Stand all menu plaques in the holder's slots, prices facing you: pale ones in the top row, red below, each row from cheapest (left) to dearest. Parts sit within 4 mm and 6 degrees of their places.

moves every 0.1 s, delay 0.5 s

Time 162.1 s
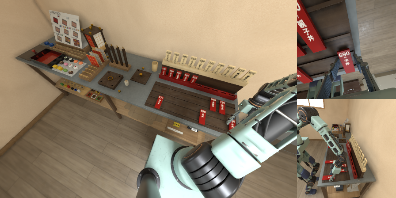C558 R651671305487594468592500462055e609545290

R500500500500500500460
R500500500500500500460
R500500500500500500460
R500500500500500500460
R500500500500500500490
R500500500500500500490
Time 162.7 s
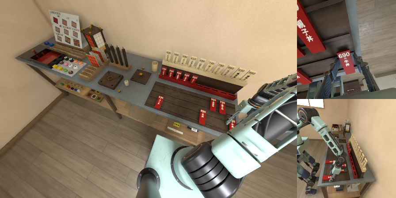C558 R651671305487594468592500462055e609545290

R500492500501500499490
R499476501503500499500
R497468506507501497500
R493472512512502495500
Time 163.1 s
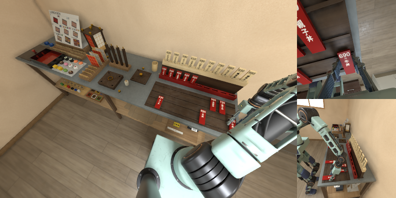C558 R651671305487594468592500462041e609545290

R487479519515502493500
R482482525517503493500
R479483532517503493500
R478485537517504493500
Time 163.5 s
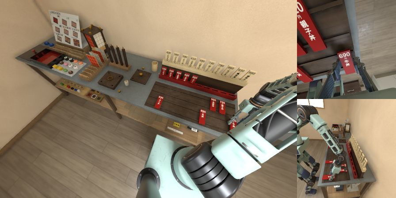C558 R651666305488595470592500462041e607541288

R476486540516504492500
R476486541516503492500
R476486541517502492500
R476487542517502492500
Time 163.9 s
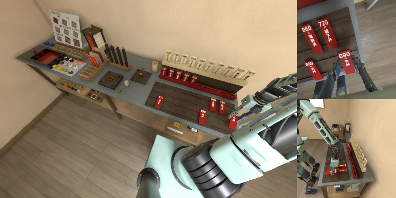C558 R645655315499600495591499458041e596522279

R476488542517501492500
R476489542517501491500
R476490541516500491500
R476490541516499492500
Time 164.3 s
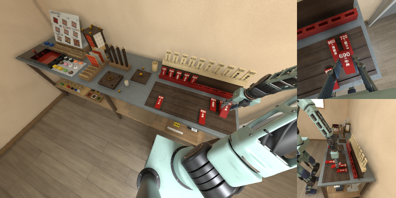C558 R636650330510598516589498454041e589516277

R475492540517498492500
R475494537517497492500
R478495534517497492500
R482496534517497492500
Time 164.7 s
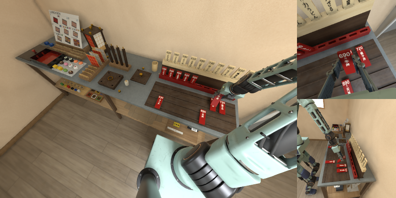C558 R624644350525587542587499451041e579511279

R488497532517496492500
R495499528517496492500
R502502524517497493500
R508506524516498493500
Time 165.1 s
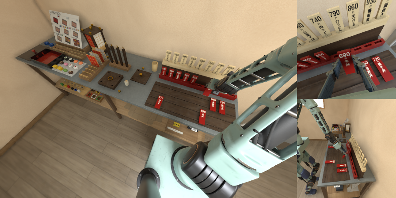C558 R613641367533570563589499454041e577514287

R508508518512498495500e522534517
R504508508
R501506501
R500505500
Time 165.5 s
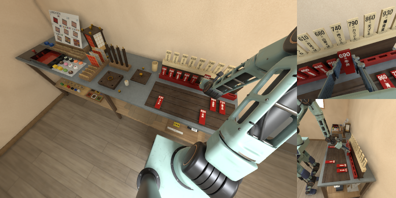C558 R609640379537551578591499458041e581522295

R500504500
R500502500
R500501500
hold
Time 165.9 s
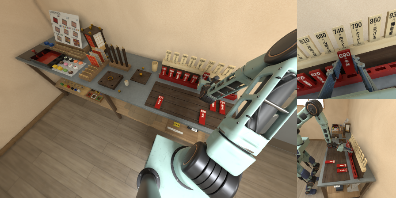C558 R611643386537534586592500460041e589535302

hold
hold
R500505499501500499500
R500510498501501499500
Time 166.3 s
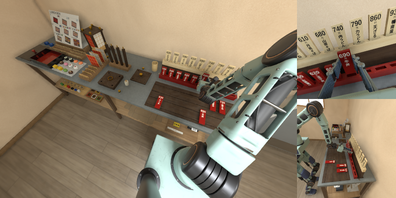C558 R612645387537535586592500460041e590536303

R500515498
R500517500
R499520500
R500519500
R500512500
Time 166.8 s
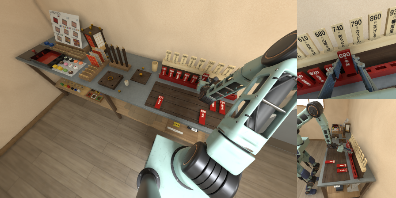C558 R612645387537534586592500460041e590537304

hold
hold
R500501499500500500514
hold
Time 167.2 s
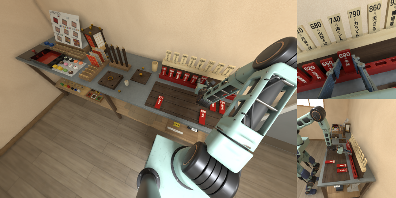C558 R611653386538534586591500460041e592544307

hold
hold
hold
hold
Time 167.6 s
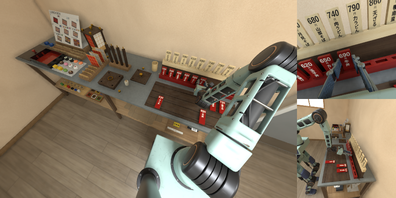C558 R612656386538533586591499460041e593547309

R495498489495500502500
R491495479490500504500
R491492476487501505500
R495493478485501507500
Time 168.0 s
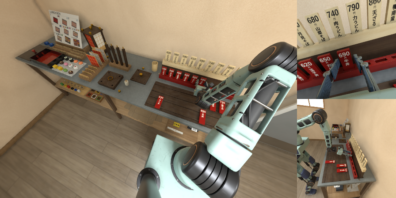C558 R612656386538533586591499460055e593547309

R501493478483501508500
R508493477483501507500
R514494480484501507500
R520495483483502508500
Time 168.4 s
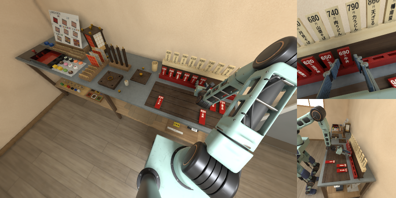C558 R610655381537541583591499460055e591541306

R523496483483502508500
R523497483484501507500
R524500482484501507500
R523502483483501508500
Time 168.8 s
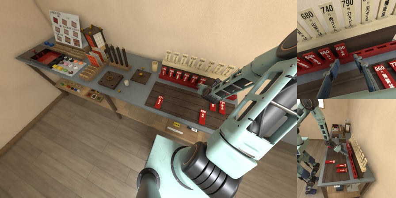C558 R610652371533563571591499458055e585525296

R522504483483500508500
R523507483484499508500
R523508483484499508500
R523508482484499507500
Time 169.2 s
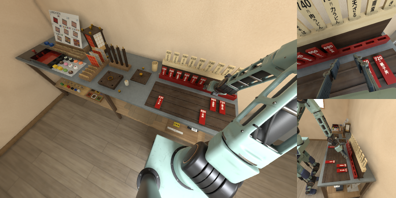C558 R619650364526581552590499456055e582517288

R522508482483499507500
R522508484484499507500
R523509485484498507500
R523509485484498507500
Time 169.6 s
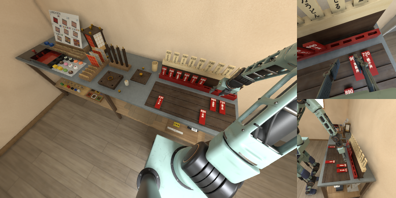C558 R629651356515594530590499457055e586520288

R520509488483499507500
R515509492483499507500
R509509496484499507500
R506508498486499506500
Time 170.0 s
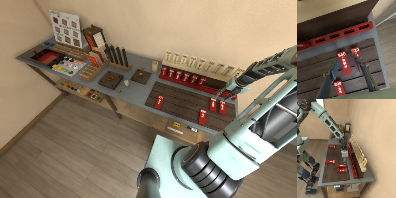C558 R639655349504600506591499458055e593529293

R502505499492499503500
hold
hold
hold
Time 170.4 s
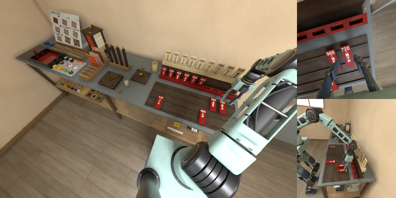C558 R648659343491597478592500461055e602553304

R499510502
R498519502500499500500
R498523502
R499521501
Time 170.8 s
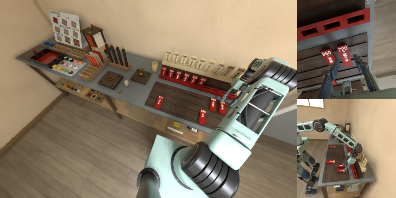C558 R649661343487594468592500462055e603561307

R500513500
hold
hold
hold
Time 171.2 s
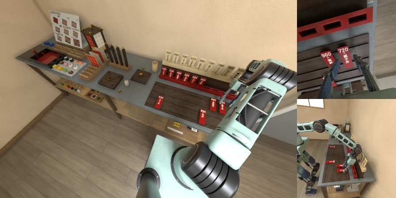C558 R649666344487594468593500463055e603565308

R500500500500500500460
R500500500500500500460
R500500500500500500460
R500500500500500500460
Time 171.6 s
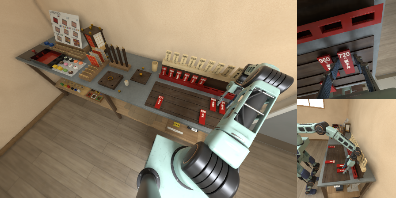C558 R649671344487594468593500463055e604567309

R500500500500500500490
R500500500500500500490
R500497500500500500490
R500484500502500499500
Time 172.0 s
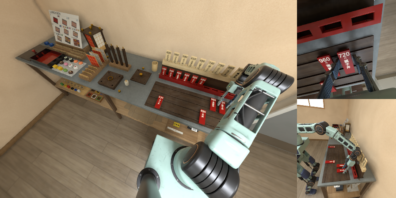C558 R649671344487594468593500463041e604567309

R499471501505501498500
R496469503510502496500
R493476505514502494500
R490481507516503493500
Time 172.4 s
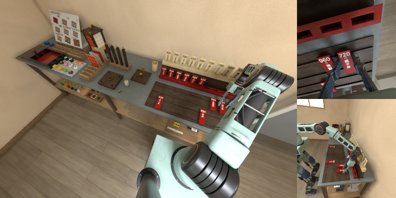C558 R649671344487594468593500463041e604567309

R488483509516504492500
R486484511516504492500
R485485513517504492500
R485486513516505492500
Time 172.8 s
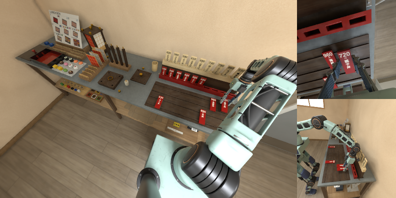C558 R648660345492597479592499461041e600547302

R485487513516505492500
R485488514516504492500
R485488514516503491500
R485489515516503491500
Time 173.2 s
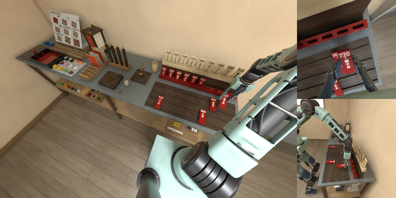C558 R642652349504600504590498456041e592528293

R484490515516502491500
R485491515516501491500
R485492514516500490500
R485493514516498490500
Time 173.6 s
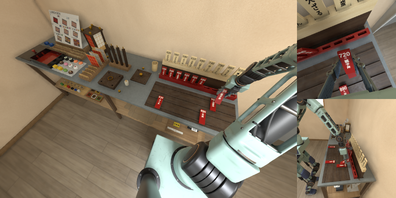C558 R636648354516596525586499450041e586520288

R487494515517496491500
R491495518517495491500
R495497521517495492500
R499499522516494492500
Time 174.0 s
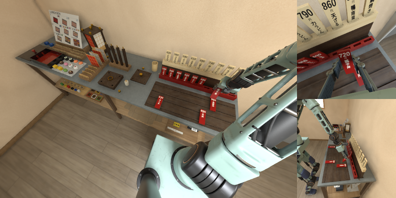C558 R630643360530583546584499446041e580514285

R504500521516494492500
R508503522516495493500
R509507521514495494500
R506509513508497496500
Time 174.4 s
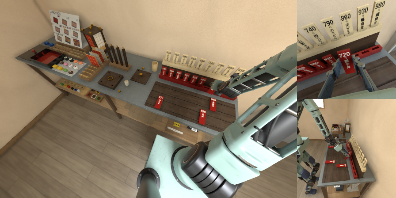C558 R624640368539561569587499451041e584519288

R502508504
R499505500
R500504500500500500500
R501504500
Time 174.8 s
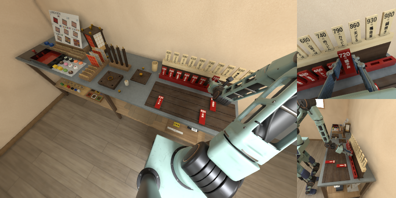C558 R626641378538539584591500459041e596532294

hold
R500501499
hold
hold
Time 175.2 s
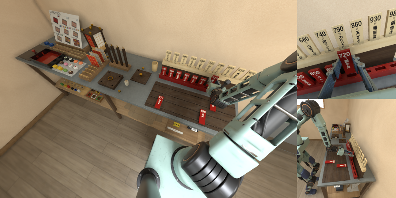C558 R627644380538534586592500460041e598536296

hold
R499504499500501500500e503504500
R498508498
R499513499
R500517500
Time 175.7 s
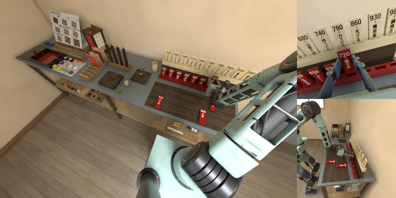C558 R627645380537534586592500460041e598537296

R500520500
R500519500
R500511500
R500504500
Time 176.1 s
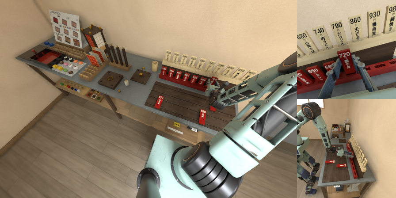C558 R626647379538534586591500459041e599538296

hold
hold
R500501499500500500514
hold
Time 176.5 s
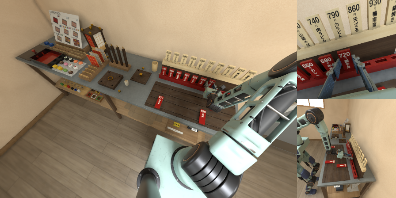C558 R626655379538534586591500460041e602547300

hold
hold
R500501500
hold
hold
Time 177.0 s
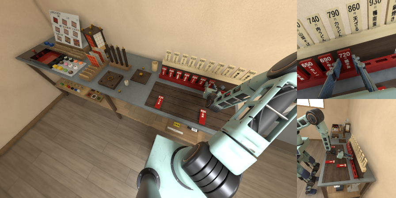C558 R626656379538534586591499460041e602547300

hold
hold
hold
hold
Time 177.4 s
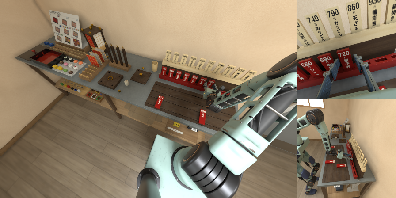C558 R626656379538534586591499460055e602547300

hold
R495497488495499502500
R490495477490498504500
R486492475486496505500
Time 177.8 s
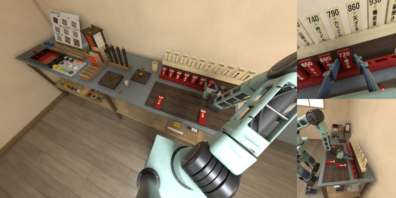C558 R626656379538534586591499460055e602547300

R482493480484494506500
R475493483483493506500
R467494485483492505500
R460494490483492505500
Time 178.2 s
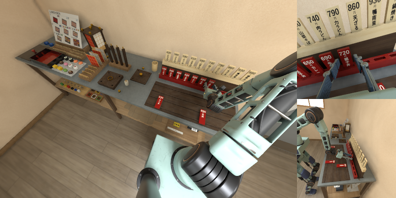C558 R624655374536541584592499461055e600540297

R454494494483492505500
R450496494483492504500
R449498493482492503500
R447500492482494503500
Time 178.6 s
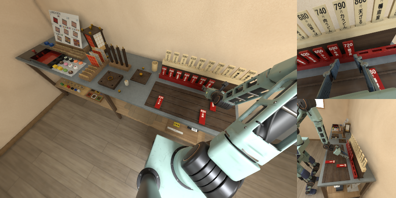C558 R613652366524563574596499471055e590524289

R447502491482497503500
R448504492482499503500
R449506492483500503500
R449507491483502503500
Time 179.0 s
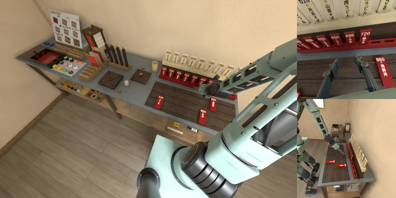C558 R592650363512581557598498482055e575514287

R447508491482504503500
R447508492482505503500
R449508492482506504500
R450508495483507505500
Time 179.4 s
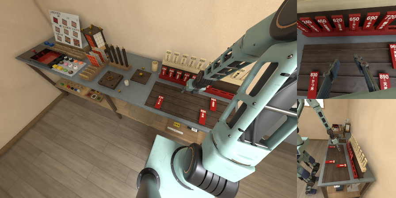C558 R572651360507593537599499485055e561510290

R453509498483508505500
R460509499483508505500
R469508500483507506500
R480509501484506507500
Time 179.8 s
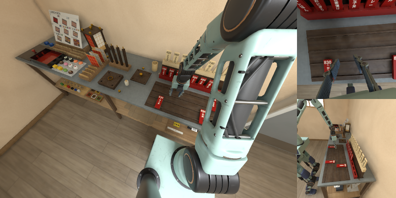C558 R549654356504599511598499479055e544513297

R490509502485506507500
R496505501491504505500
R499502500497501502500
hold
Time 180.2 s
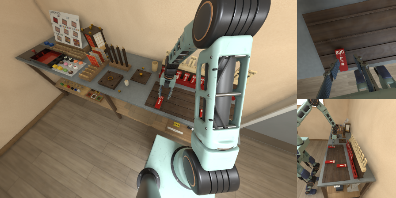C558 R530658355496599485595499468055e537521307

hold
hold
hold
hold
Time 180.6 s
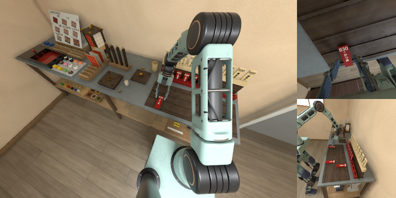C558 R526661356487594468592500461055e540533318

R500510501
R500520501
R500524501
R500522500
R500513499
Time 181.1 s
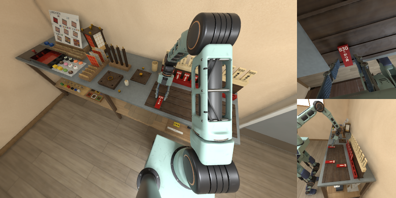C558 R526661356487594468592500462055e540532318

R500505500
hold
hold
R500499500500499500460
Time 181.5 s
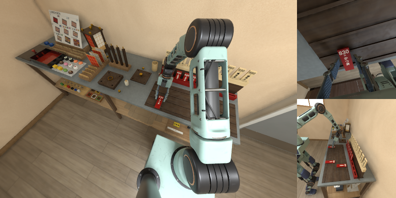C558 R526668356487594468592500462055e540537321

R500499500500499500460
R499500500500500500460
R500500500500500500460
R500500500500500500490
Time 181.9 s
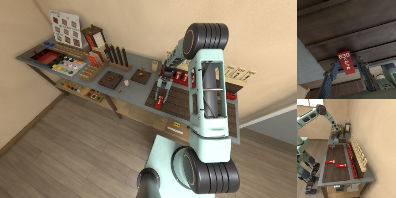C558 R526671356487594468592500462055e540539322

R500500500500500500490
R500498500501500500490
R501485500502500499500
R504471501504500498500
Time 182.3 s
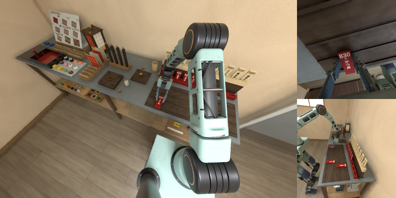C558 R526671356487594468593500462041e539539322

R513469501510501496500
R524476501515501494500
R536481501516501493500
R545483502515501492500
